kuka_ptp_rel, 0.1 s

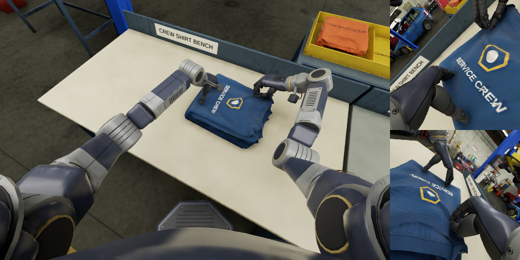R joints 22 44 8 50 46 -85 -78, 615 -287 102, 14 23 -96, 63 73 27, 0, tips 16 42 123, 21 53 124, 4 55 124, -12 56 122, -28 58 110. L joints -4 55 -49 48 36 -53 3, 635 -66 86, 1 0 -100, -81 58 -1, 96, tips 15 12 123, 21 -105 124, 4 -106 125, -13 -107 121, -27 -101 104. Torso joints 640. Base. Head 0 60. Camera 101 -1 684, 49 0 -87, 0 -100 0

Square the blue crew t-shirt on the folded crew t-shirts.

R: PTP_REL {A1 -0.51, A2 0.03, A3 -0.25, A4 -0.78, A5 -0.41, A6 0.86, A7 0.07}
R: GRIP(1.0)
R: SET_thumb({thumb_x -0.5, thumb_y -7.3, thumb_z 3.0})
R: SET_index({index_x 0.1, index_y 4.1, index_z 1.8})
R: SET_middle({middle_x 0.0, middle_y 1.9, middle_z 1.2})
L: PTP_REL {A1 -0.21, A2 -0.09, A3 0.03, A4 -0.47, A5 -0.06, A6 0.38, A7 0.07}
